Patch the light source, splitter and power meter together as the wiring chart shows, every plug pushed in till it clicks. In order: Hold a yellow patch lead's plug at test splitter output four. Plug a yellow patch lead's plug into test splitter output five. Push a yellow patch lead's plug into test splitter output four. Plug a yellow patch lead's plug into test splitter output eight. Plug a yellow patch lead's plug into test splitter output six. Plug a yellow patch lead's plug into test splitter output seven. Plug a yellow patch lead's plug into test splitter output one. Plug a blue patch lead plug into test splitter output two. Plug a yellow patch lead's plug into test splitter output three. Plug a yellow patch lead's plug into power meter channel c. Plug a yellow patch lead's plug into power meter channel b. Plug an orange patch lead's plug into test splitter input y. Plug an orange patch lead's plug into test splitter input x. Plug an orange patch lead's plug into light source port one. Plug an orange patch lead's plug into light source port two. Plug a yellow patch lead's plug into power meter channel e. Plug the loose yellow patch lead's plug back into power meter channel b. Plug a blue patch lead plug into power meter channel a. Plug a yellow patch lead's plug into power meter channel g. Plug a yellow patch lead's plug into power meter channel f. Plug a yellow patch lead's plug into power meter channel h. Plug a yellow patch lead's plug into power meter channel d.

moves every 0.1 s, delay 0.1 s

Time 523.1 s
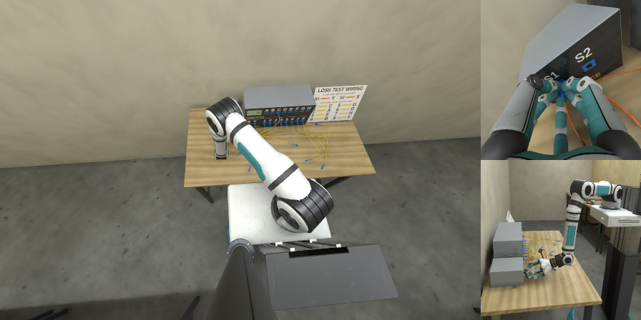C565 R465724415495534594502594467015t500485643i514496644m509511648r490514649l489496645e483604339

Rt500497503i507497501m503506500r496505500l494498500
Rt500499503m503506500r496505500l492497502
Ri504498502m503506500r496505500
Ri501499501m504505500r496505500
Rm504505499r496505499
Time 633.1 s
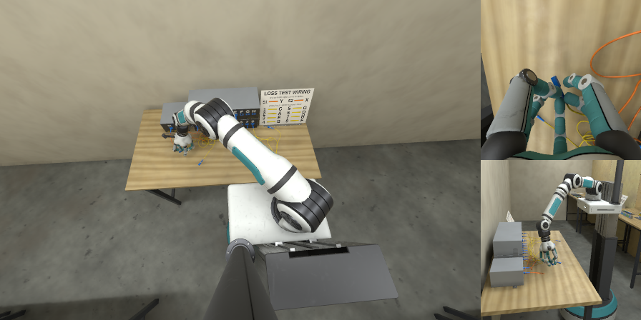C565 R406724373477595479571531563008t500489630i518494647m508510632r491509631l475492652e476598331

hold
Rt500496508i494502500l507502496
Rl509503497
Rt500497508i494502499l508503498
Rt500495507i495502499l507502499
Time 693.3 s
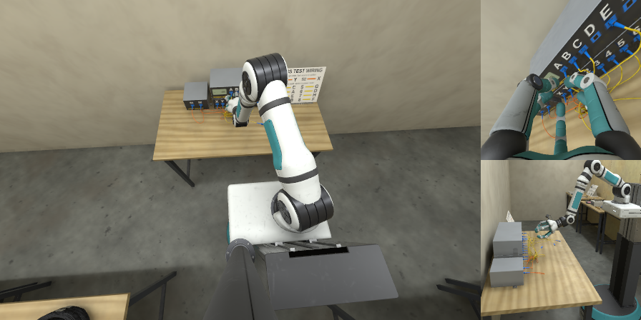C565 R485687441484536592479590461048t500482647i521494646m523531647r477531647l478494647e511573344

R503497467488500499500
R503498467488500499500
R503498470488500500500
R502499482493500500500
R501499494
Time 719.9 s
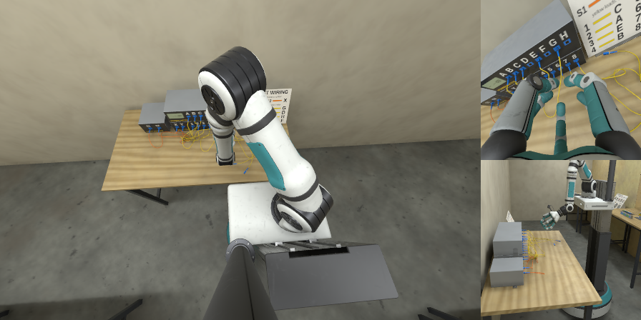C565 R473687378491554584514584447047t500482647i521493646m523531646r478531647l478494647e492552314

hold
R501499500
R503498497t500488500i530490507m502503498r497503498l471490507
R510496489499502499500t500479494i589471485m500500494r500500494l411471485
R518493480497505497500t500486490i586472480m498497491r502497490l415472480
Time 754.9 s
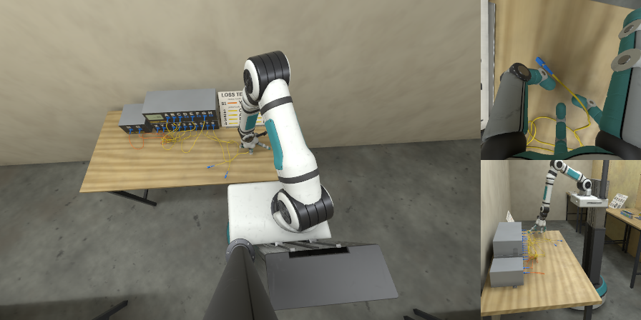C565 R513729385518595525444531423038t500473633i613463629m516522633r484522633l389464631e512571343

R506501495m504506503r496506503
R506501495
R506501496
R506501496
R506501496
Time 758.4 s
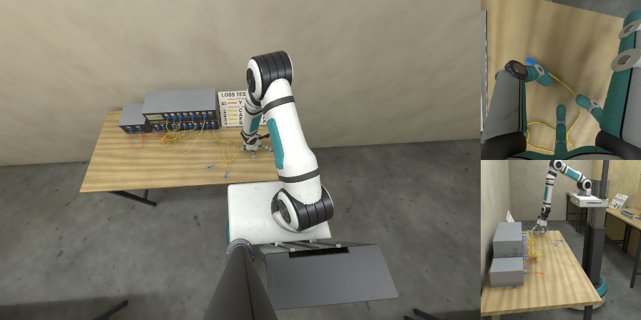C565 R517731382518595525443531423052t500466635i613463629m520528636r480528635l389464631e513572344

hold
hold
hold
hold
hold
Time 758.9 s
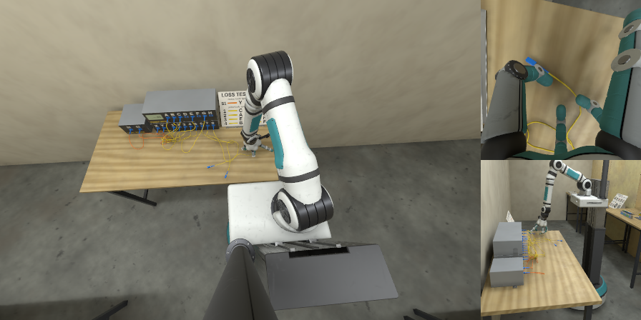C565 R517731382518595525443531423052t500466635i613463629m520528636r480528635l389464631e513572344

hold
R503496507500496500500t500504498m498498497r501497497l498499498
R506493515500491500500t500508498m496495497r503495497
R507491518501488500500t500510499m495493498r505492498
R507491518501488500500t500508499m494491499r506491499
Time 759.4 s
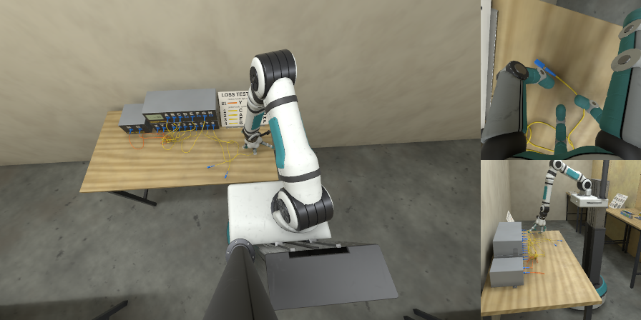C565 R519729386516595526451531419043t500472633i613463629m518525633r482524633l388464630e516571345

R506491519500488500500m497495500r503496500
R506491517500489500500t500504500m497495500r504496500l499500499
R504494510t500503499i499500501m499499499r501499499
R502497503500498501500t500505497i496502504m498497497r503497497l501500501
Rt500499500i500501500m499499500r500499500l499499499
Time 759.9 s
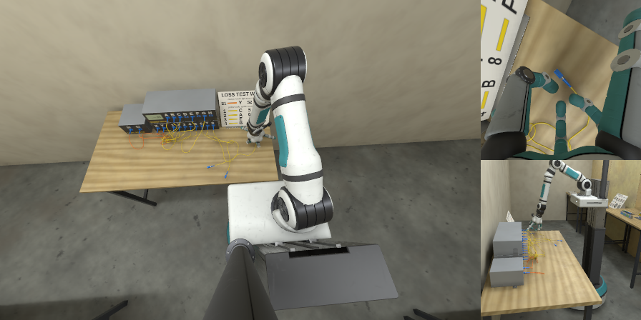C565 R521725394512595529465531412026t500480632i613463629m513517632r487517632l389464631e521569345

Rt500501499i499501501m498497499r502497499l500500499
R501501499t500503498i496501503m497496498r503496498l503501502
R502506500499497500500t500499501i501499499m500501500r500500501l498500498
R503511501497494501500m501502501
R504513501496493501500i503499497
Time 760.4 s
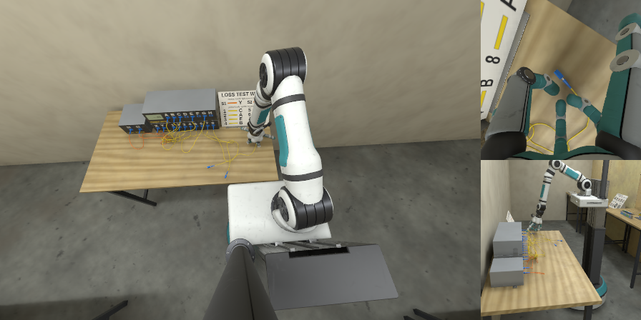C565 R521727395510596528468529410021t500482631i610464631m511515631r489515631l389464631e522570346

R505514501496493501500t500499501
R505514501496493502500m500500501
R504513501497493502500
R503511500498496501500
R502508499
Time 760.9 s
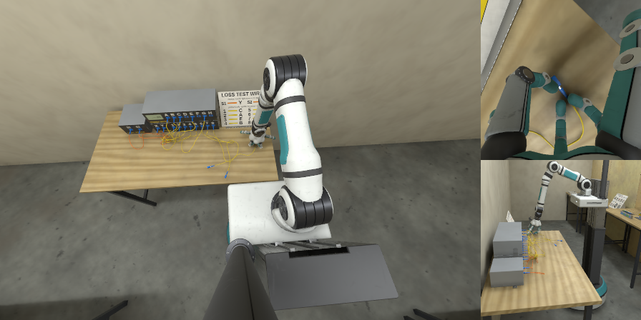C565 R523735395504597522479522405024t500480632i612463629m512516633r488516633l387464629e525576350

R501504499
hold
R501502498t500499502
hold
Rm501501501
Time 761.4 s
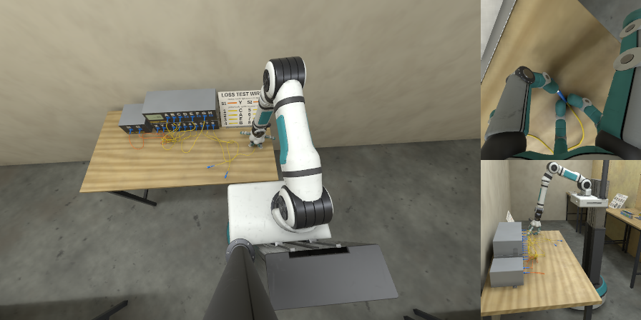C565 R523737395504598522479522405023t500480632i612463629m511515632r488515632l387464629e525578351

Rt500501501m500499501r501500501
Rt500504501m498497501r503497501
Rm497496500
Rt500504500r503496500
Rt500499500m500500499r501499499
Rt500501499i497501503m499499499r501498498l503501503
Rt500501499i495502504m499499498r501499498l506502505
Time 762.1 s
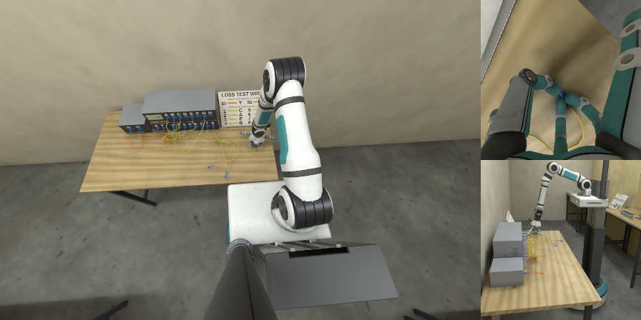C565 R523737395504598522479522405014t500485631i612463629m509512632r491512632l387464629e525578351

Rt500503499i494502505m498497498r502497498
Ri494502505l506502505
Ri494502505l506502505
Rt500500501i494502504m498499499r502499499l506502505
R501499499i494502504m498498499l506502504
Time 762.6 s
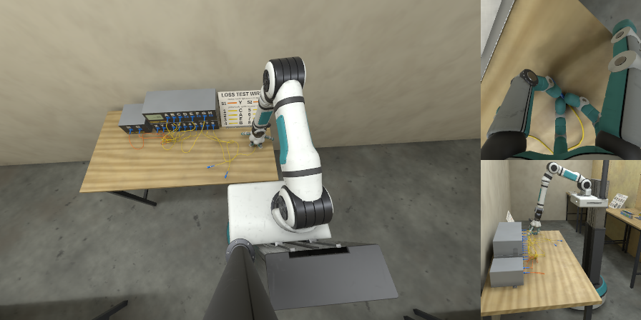C565 R523737395504598521479522405011t500487630i604466637m508511631r491510632l396467637e525579351

R501496499t500501500i494502504r502498498l505501503
R501492498t500502500m497497498r503497498l504501502
R501490497501500499500t500503499i496501503l504501502
R500490497502500499500t500504497i496501502m497497497r504497497l505502503
R500490496503500499500t500504497i495502503m497496497r504496497l505502503
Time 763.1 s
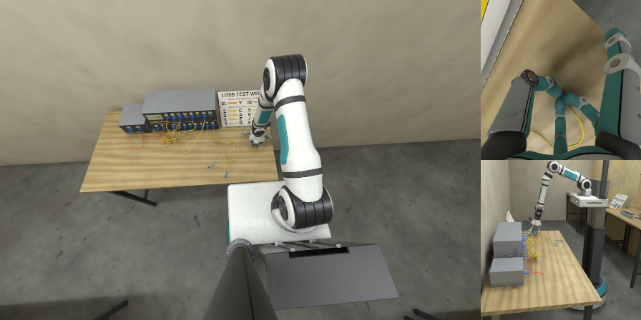C565 R522734395505597522480523405010t500487631i596469641m508510632r492510632l404469641e525576350

R500490496504500500500t500503498i495502502m497497498r503497498l505502503
R500490496504500500500i496501502l504501502
R500491497504500500500t500502499m497498498r502498498
R500491497503500499500
R499490497503500499500t500501499i501500499m498499499r502499499l499500499
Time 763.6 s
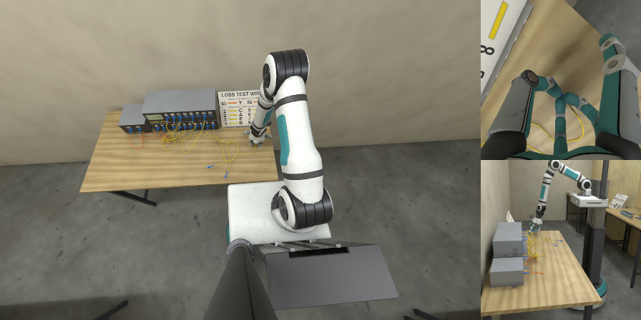C565 R522729394506596529480529407009t500488631i590470644m508510632r492510632l409471644e524572347

R499490496503500500500i504499498l497499498
R500490497504500500500i506498497m498500499r501499499l494498497
R501493497i507498497l493498497
Rt500501500i506498497l494498497
Ri505498497m498500500l495498497
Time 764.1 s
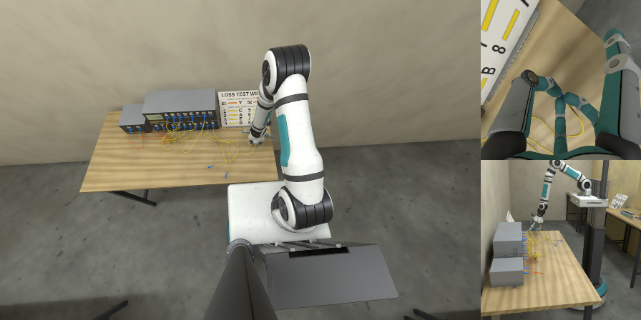C565 R521725393507594533480534408010t500488631i597468641m508510632r492510632l403468641e523568345

hold
Rr502500500l499499498
R501499499i491503505l509503505
Ri489504506r502499499l513504507
Ri486505507l514505507
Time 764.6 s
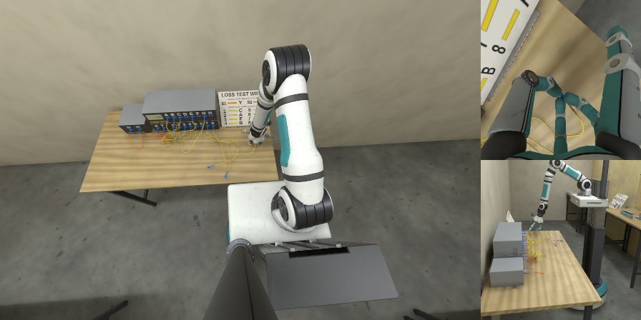C565 R521725393507594533480534408010t500488631i596469642m508510633r492510633l404469641e523568345

Ri486505506l514505506
Ri486505506l514505505
Ri485505505l515505505
Ri485505504m498499499l515505504
Ri485505503l515505503
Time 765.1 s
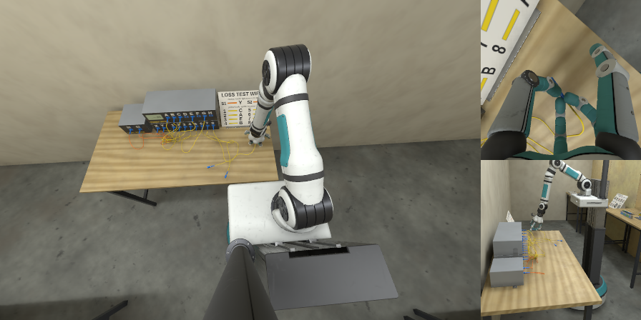C565 R521725393507594533480534408010t500488631i575476651m508510633r492510633l426476651e523568345

Ri485505502l515505502
hold
hold
Ri506498497l496499498
Ri485505500l515505500
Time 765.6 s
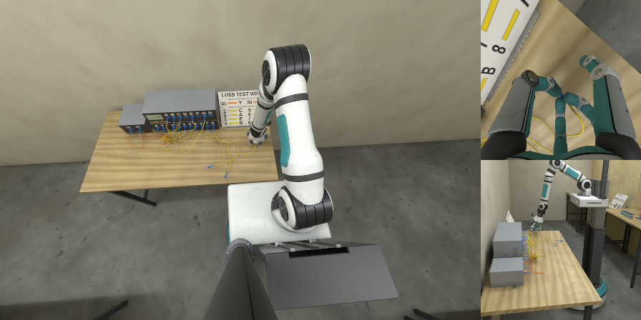C565 R521725393507594533480534408010t500488631i558481653m508510633r491510633l443481653e523568345

Ri485505500l515505500
Ri485505500l515505499
Ri485505498l515505498
Ri486504498l514504498
Ri487504498l512504498
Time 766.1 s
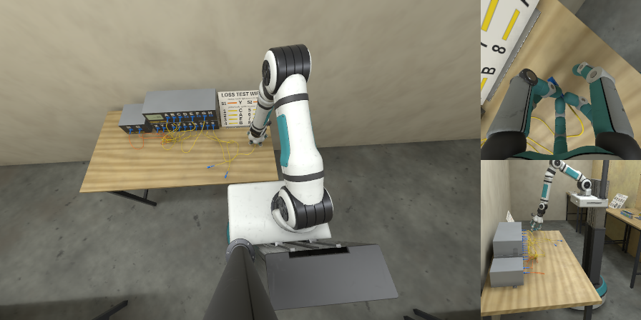C565 R521725393507594533480534408009t500489631i540487652m508510633r491510633l462488652e523568345

Ri489503498l511504498
hold
hold
Rt500496508i494502500l506502500
Ri494502500l506502500
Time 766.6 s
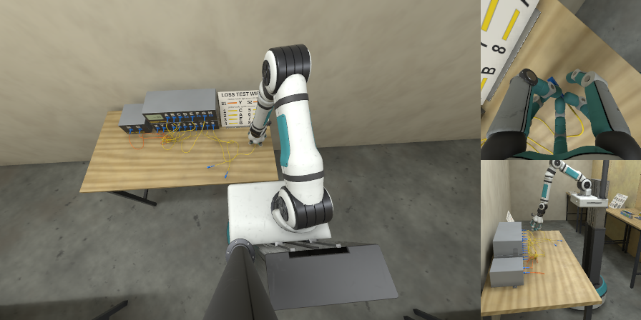C565 R521725393507594533480534408009t500488631i527491650m508510633r491510633l475492649e523568345

Rt500496507i494502500l506502500
Rt500495507i494502500l506502500
Rt500494507i494502500l507502499
Rt500493507i493503499l508502498
Rt500490507i491503497l509503497
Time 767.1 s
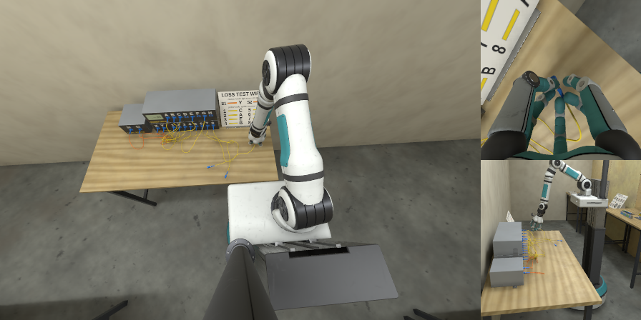C565 R521725393507594533480534408014t500480644i518494650m508510633r491510633l484495649e523568345

hold
hold
Rt500504495i488504493m504505499r496505499l512504493
Rt500502496i487504492m506510506r495509505l513504492
Rt500502496i487504492m506510507r495511507
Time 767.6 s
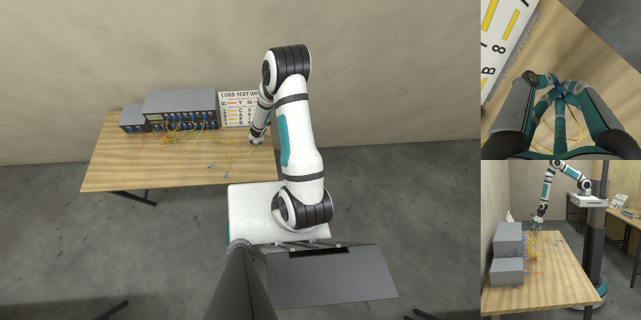C565 R521725393507594533480534408021t500475647i510498647m510512632r490512632l491499647e523568345

Rt500501499i487502492m506509506r495509506
Rt500501500i487501492m504505504r496505504l511501494
Rt500500501r497502503
Ri488500493m501501502r499500502l511500494
hold
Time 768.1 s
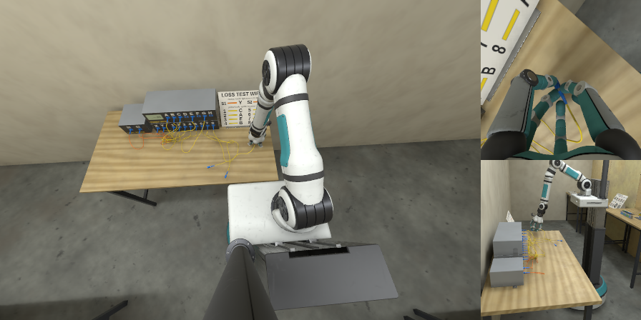C565 R521725393507594533480534408038t500476646i508499646m517523641r483522641l491500646e523568345

hold
Rt500508501
hold
Rt500508500
Rt500510499
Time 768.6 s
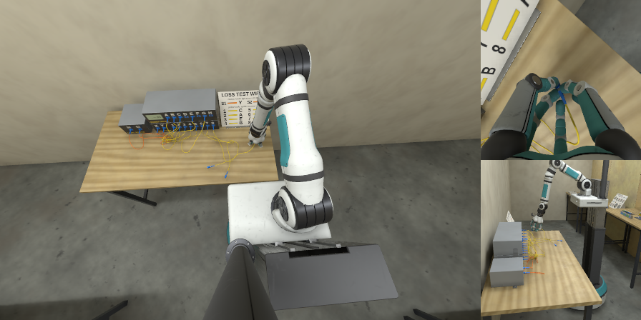C565 R521725393507594533480534408034t500481648i508499646m517523642r483522641l491500646e523568345

Rt500511497
Rt500511496l511499494
hold
hold
hold
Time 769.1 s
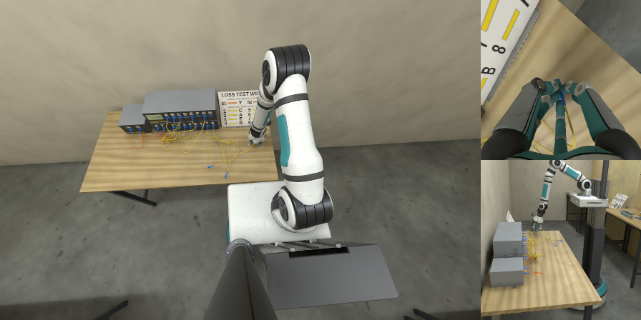C565 R521725393507594533480534408030t500487647i509501645m517523642r483522641l491502646e523568345

R490491497502498500500
R479481495503495499500
R467471492506493498500
R460466490509492498500
R456463489510491499500
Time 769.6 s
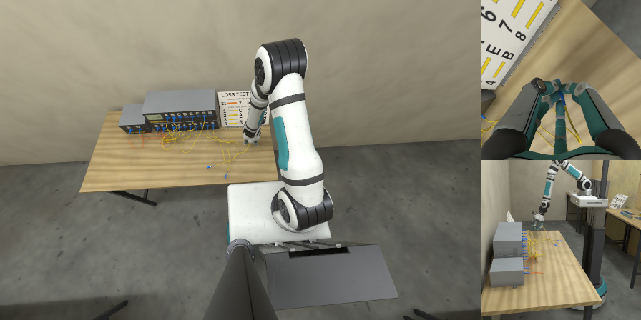C565 R510715391506591540488541409030t500487647i509501645m517523642r483521641l491502646e517562339

R457463490510491499500
R456465491510492499500
R455467491511492500500
R451474493511492501500
R447483495510492501500
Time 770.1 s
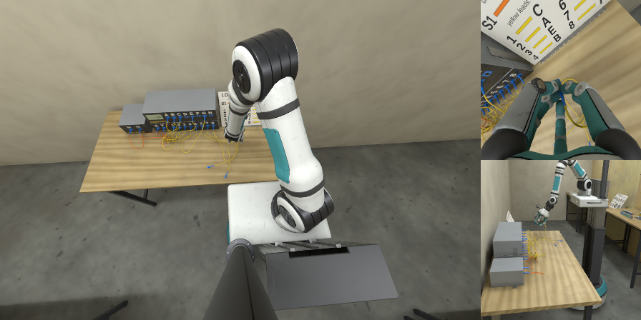C565 R485696387500582558503558419030t500487647i509501645m517523642r483521641l491502646e506550323

R444490498510492501500
R443495499510493501500
R444497499510494502500
R444497500510494503500
R445499504511496504500
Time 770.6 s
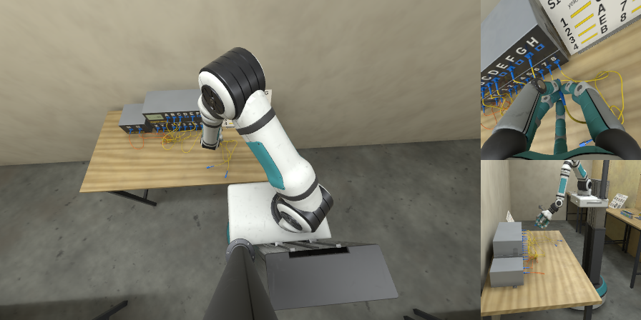C565 R454693387490569571512572432030t500487647i509501645m517523642r483521641l491502646e491554316

R448502511511498505500
R461510526510502505500
R475516540510506505500
R487516539507506504500
R494512529504504504500
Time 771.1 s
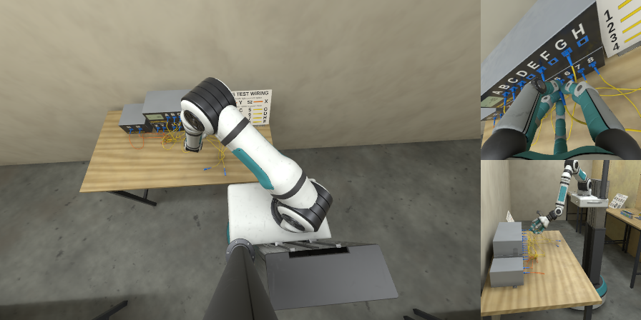C565 R432697401488554583504584446030t500487647i509501645m517523642r483521641l491502646e478571319

R499505515
hold
R502498499
hold
hold
